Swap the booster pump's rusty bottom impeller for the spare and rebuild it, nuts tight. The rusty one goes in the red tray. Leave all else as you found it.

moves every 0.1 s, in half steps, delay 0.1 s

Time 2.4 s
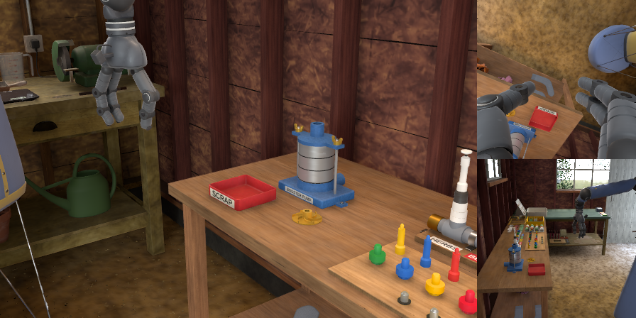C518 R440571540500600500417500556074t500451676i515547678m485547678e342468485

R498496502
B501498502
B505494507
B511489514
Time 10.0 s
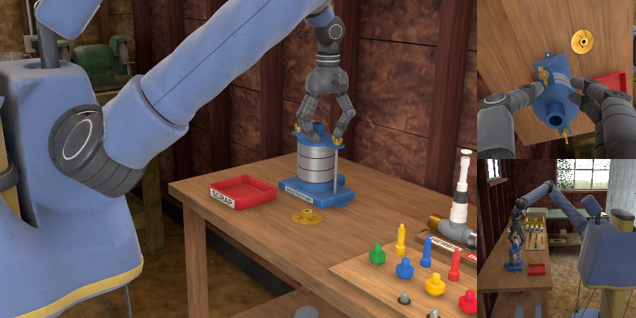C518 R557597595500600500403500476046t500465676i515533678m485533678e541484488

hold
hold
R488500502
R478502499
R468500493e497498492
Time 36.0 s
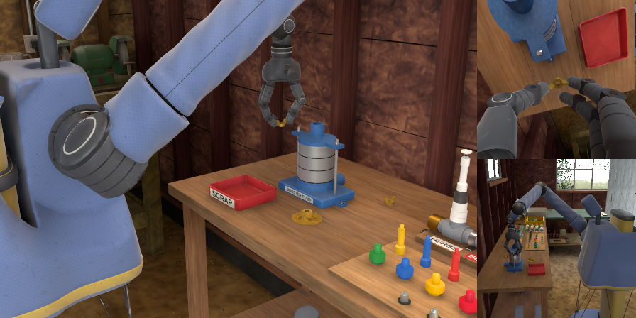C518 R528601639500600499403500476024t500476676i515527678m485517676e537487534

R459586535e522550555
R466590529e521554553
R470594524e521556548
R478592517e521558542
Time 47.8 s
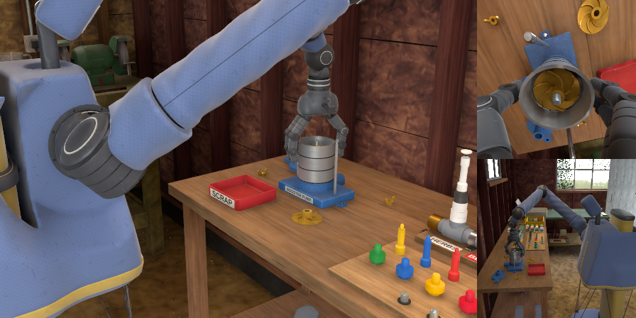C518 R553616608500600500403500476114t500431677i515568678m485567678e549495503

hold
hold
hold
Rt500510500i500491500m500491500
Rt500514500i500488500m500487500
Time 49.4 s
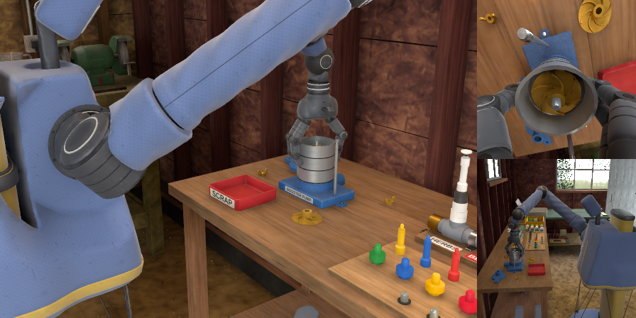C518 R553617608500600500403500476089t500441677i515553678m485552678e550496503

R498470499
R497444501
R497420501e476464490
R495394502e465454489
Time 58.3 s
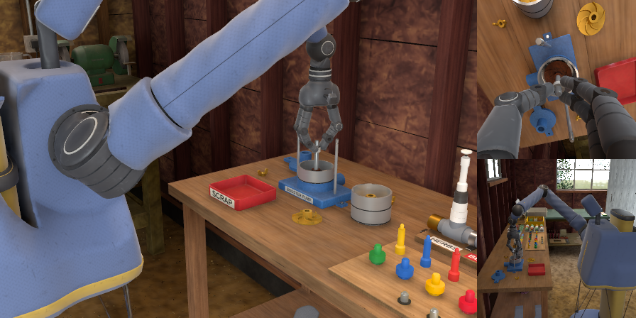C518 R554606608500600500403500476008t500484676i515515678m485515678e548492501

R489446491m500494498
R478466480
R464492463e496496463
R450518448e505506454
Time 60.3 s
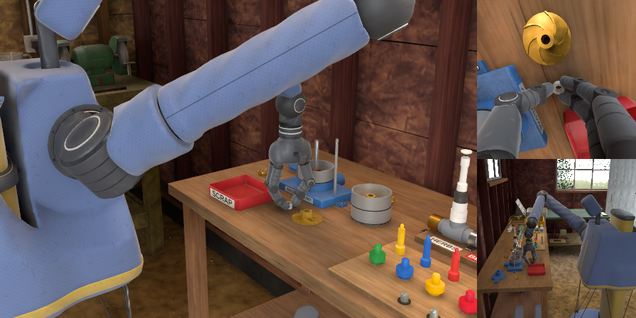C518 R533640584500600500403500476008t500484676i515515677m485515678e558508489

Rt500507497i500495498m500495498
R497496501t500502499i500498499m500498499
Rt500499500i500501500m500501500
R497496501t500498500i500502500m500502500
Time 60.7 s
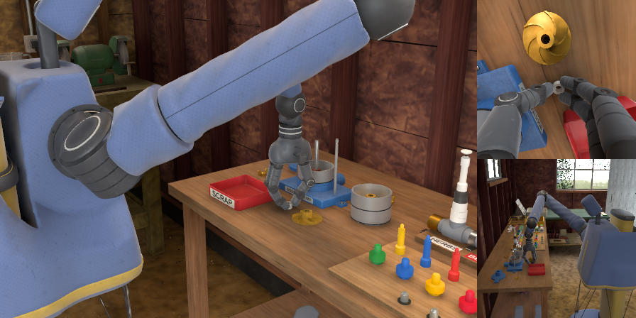C518 R533640585500600500403500476008t500484676i515515678m485515678e558508489

R497494501t500498500i500503500m500503500
Rt500498500i500502500
R498492499
R498476499m500501500
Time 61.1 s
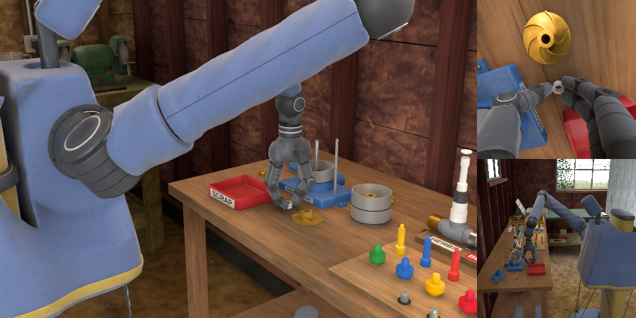C518 R533639585500600500403500476014t500481676i515518678m485517678e558508489

R497454501t500499500m500501500
R502428505e478466480
R508406512e469454480
R517396522i500501500e468454488
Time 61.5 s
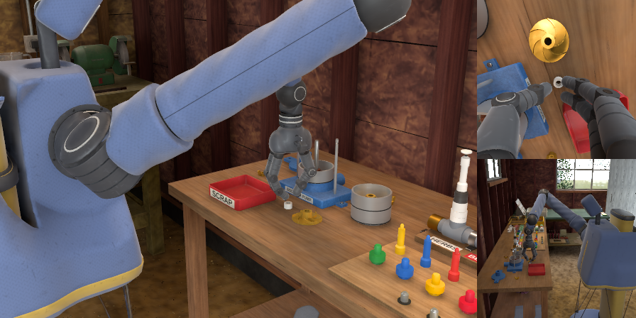C518 R534628585500600500403500476016t500480676i515518678m485519678e553500485

R525400533e471458501
R534408543e474462515
R542414549e476464526
R547422557e479468539
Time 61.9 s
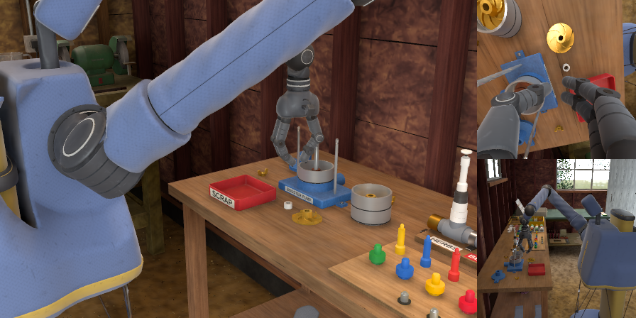C518 R540607593500600500403500476016t500480676i515519678m485519678e546491487

R552432562e483474549
R549458558e490486553
R542484549
R526518531
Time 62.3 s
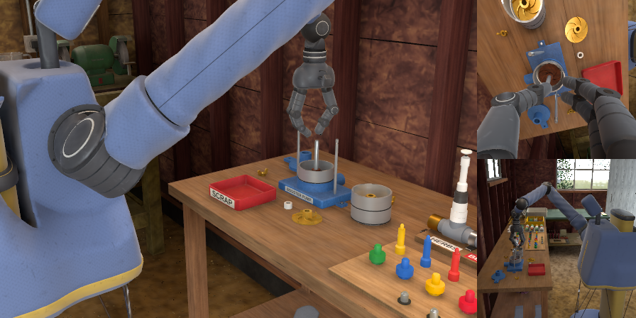C518 R550595604499600500403499476016t500480676i515519678m485519678e543487496

R510548513
R501578503
R497596501e536548511
R496594500e531546513
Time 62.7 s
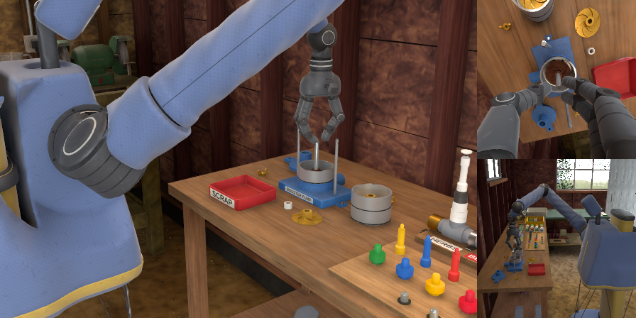C518 R554608608500600500403500476016t500480676i515519678m485519678e549495502

R496578500e528542510
R496556498
R497532501
R497512501
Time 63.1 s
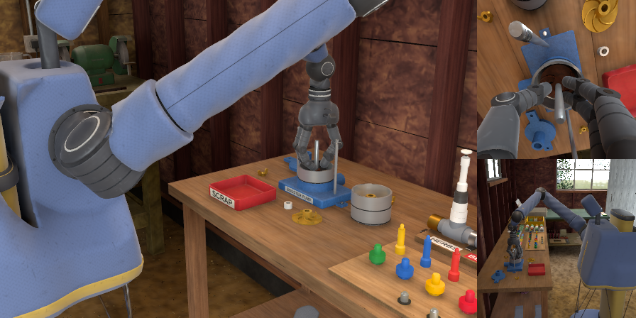C518 R554624608500600500403500476016t500480676i515519678m485519678e554501505

R497500501
hold
hold
R497502501t500504500i500497500m500497500
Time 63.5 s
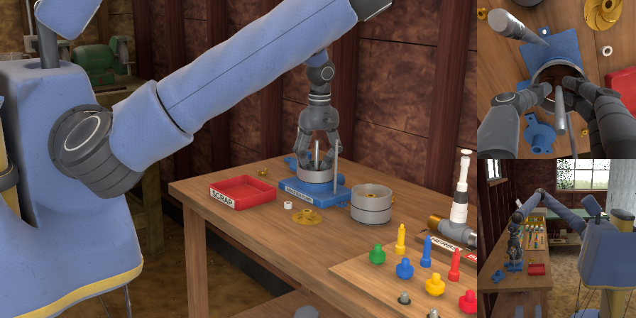C518 R554625608500600500403500476016t500480676i515519678m485518678e554502504

R498506499t500505500i500496500m500496500
Ri500501500m500496500
Rt500504498i500497499m500497499
Rt500515493i500488495m500488495
Rt500526486i500479491m500480491
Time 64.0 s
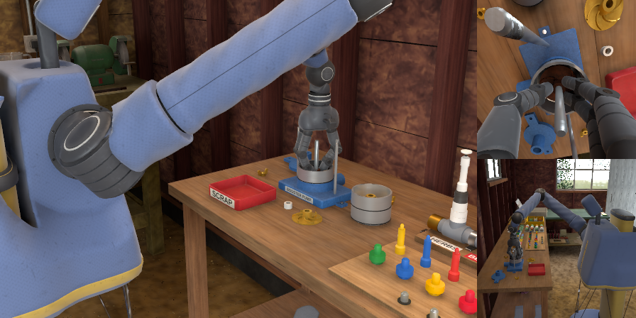C518 R554625608500600500403500476012t500483676i515518678m485516678e554502504

Rt500528485i500477490m500477490
Rm500478490
R496500500
R496492500
R497482501
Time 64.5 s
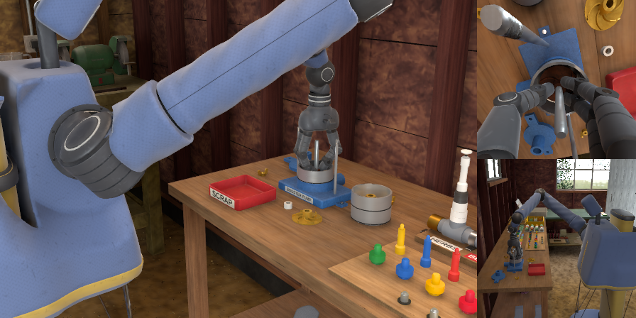C518 R554625608500600500403500476008t500485675i515516677m485514677e554502504

R498474499
R496468498
R496468500
R497468501
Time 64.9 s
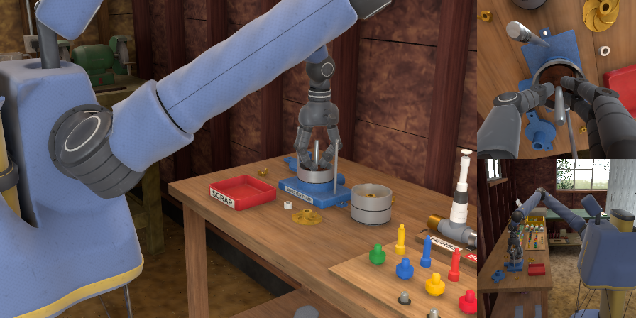C518 R554621608500600500403500476008t500485675i515516677m485514677e553501504

R497460501e486480496
R497442501
R496422500
R498414499
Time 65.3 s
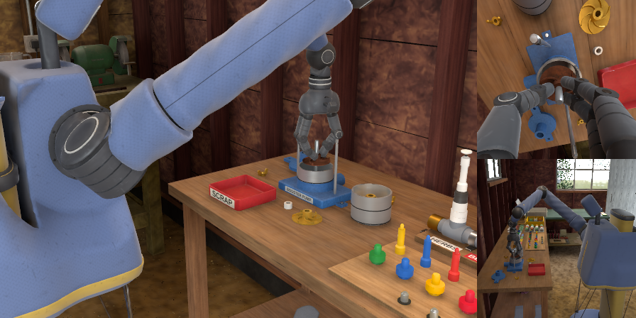C518 R554610608500600500403500476008t500485675i515516677m485514677e549494501

R498416499e475464493
R494426499e476466496
R478444499e480476496
R462464497e487486494
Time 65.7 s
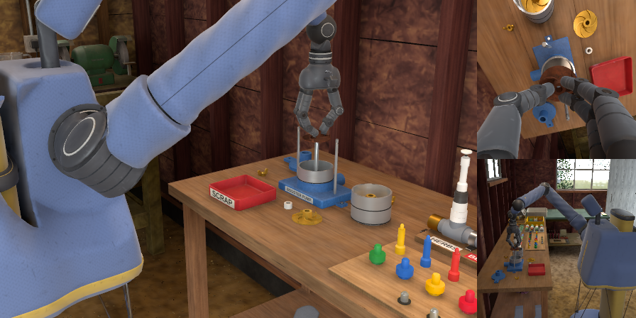C518 R552595608500600500403500476008t500485675i515516677m485514677e543487499

R435492494e493494495
R412510493e500500496
R400522490e504506500
R400530490e509508504
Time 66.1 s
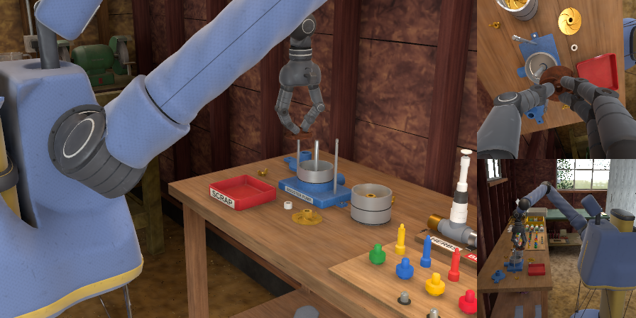C518 R536596606501600500403501476008t500485675i515516677m485515677e542486499

R402538490e510512511
R404544491e512516518
R407552493e516522524
R416558492e517524531
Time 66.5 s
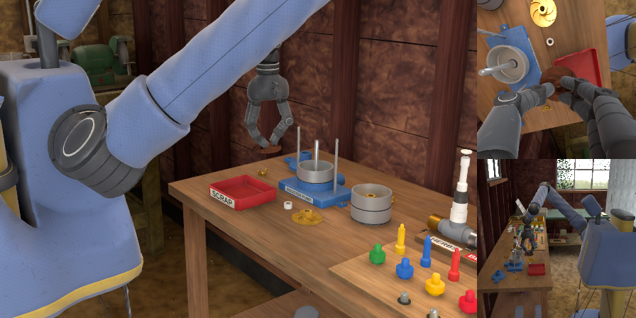C518 R515606604501600500403501476008t500485675i515516677m485514677e544488503

R424566494e521528537
R437570495e522532540
R458562497e521534533
R477548497e519530521
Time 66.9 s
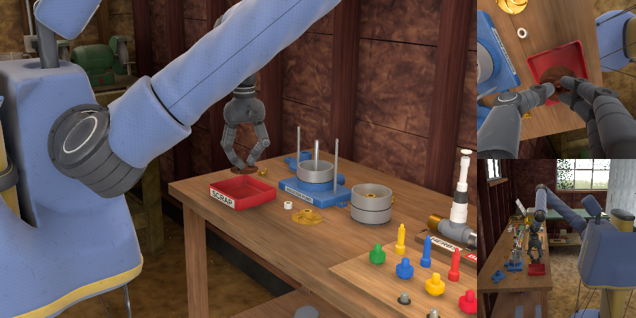C518 R502621603501600500403501476008t500485675i515516677m485514677e547493513

R492524499e515520506
Re507510499
hold
hold
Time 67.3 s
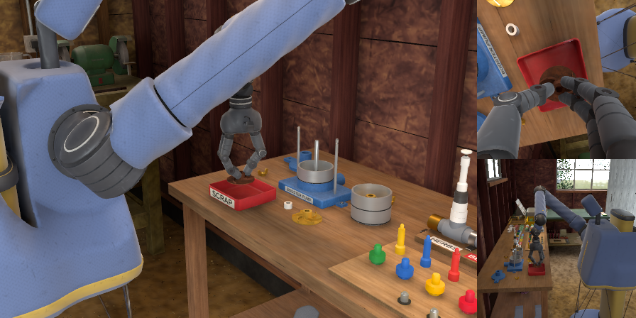C518 R502624603500600500403500476008t500485675i515516677m485514677e548495514

R497508501
R497522501
R497534501
R497540501
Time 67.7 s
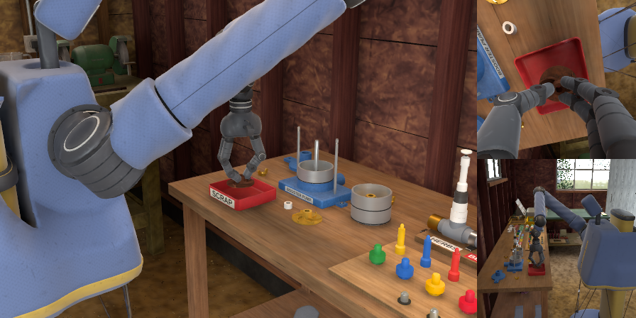C518 R502628603500600500403500476008t500485675i515516677m485514677e549497515

R498534499e512522514
R498524499e508514508
R496516500e507512505
R497512501
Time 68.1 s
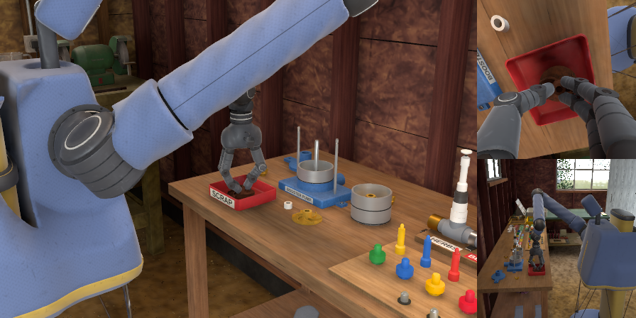C518 R502635603500600500403500476008t500485675i515516677m485514677e552501519

hold
R497498501
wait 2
Rt500520491i500483493m500483493
Rt500507497i500494498m500494498
R498496499t500499500i500501500m500501500
R498494499t500498500i500502500m500502500
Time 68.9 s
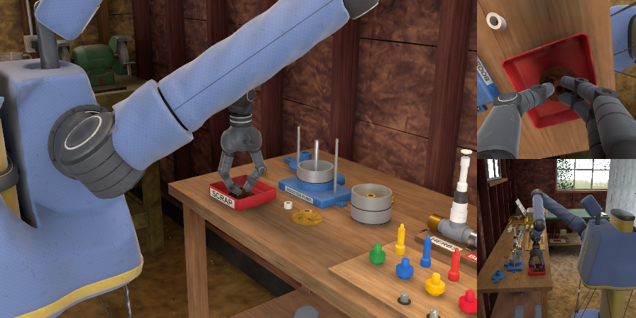C518 R502637603500600500403500476009t500484675i515516677m485515677e552502520

R497494501t500498500i500503500m500503500
R497492501
R497482501
R497470501t500499500m500501500
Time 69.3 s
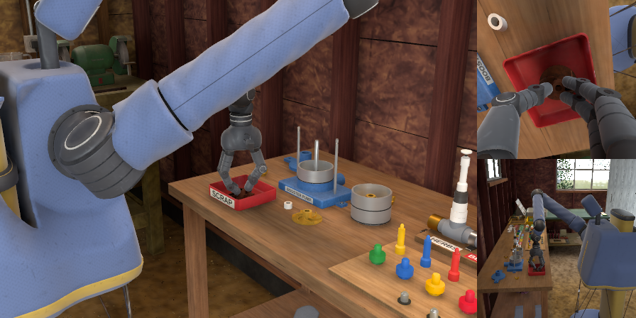C518 R502636603500600500403500476014t500481676i515519677m485518677e552501519

R498460499t500498500m500502500
R499454497t500497501
R512452488t500497501i500501501m500502501e492478457
R530458471e496482437
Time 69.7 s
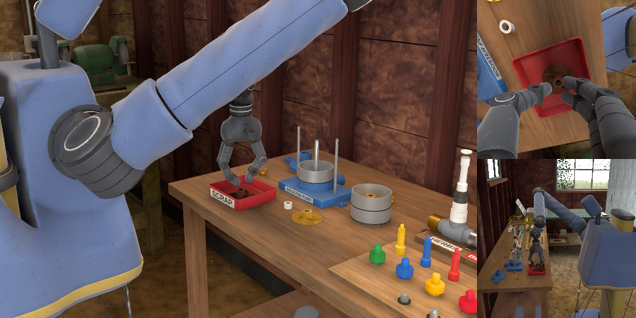C518 R502627602500600500403500476018t500479676i515520677m485520677e549496513

R554470451e507496414
R569482436e513510399
R578490431e513518394
R578498429e511524398
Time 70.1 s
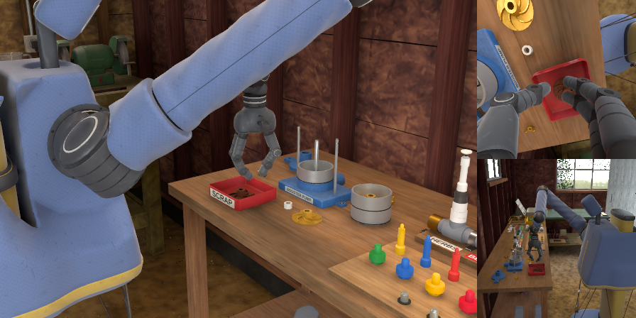C518 R515622591500600500403500476020t500478677i515521678m485521678e551497492

R578504429e509528404
R576510430e509532408
R574520434e509538419
R571528437e507540427
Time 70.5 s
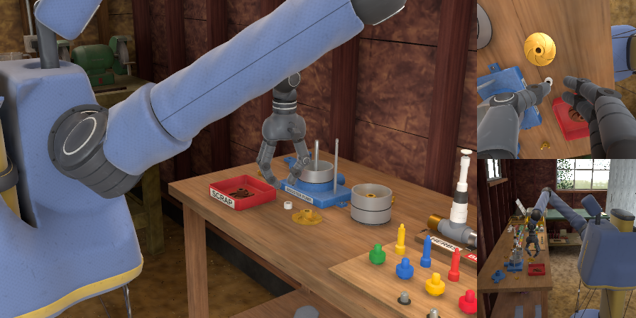C518 R530623577499600501403499476020t500478677i515521678m485521678e552502476

R548532453
R527532472
R511518490
hold
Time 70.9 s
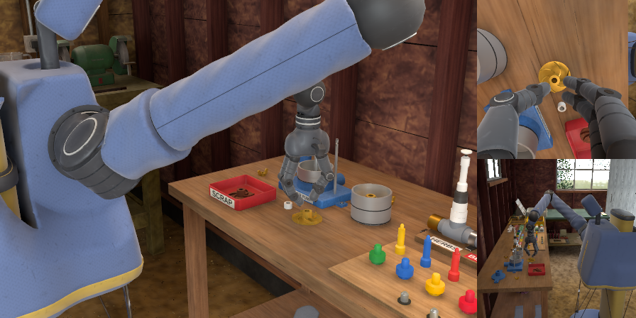C518 R542631566499600500403499476020t500478677i515521678m485521678e554510464

R498498499
R498498499
hold
hold
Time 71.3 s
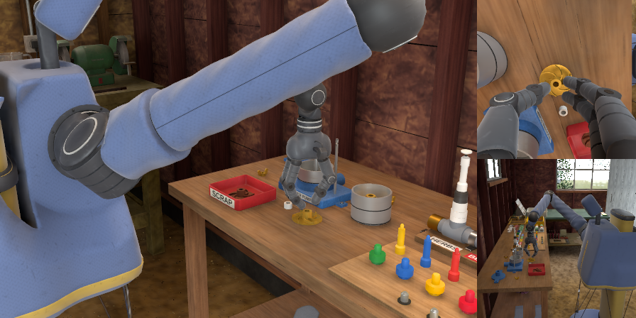C518 R542631566500600500403500476020t500478677i515521678m485521678e554510464

R502512505
R506528507
R502528505
R499518502
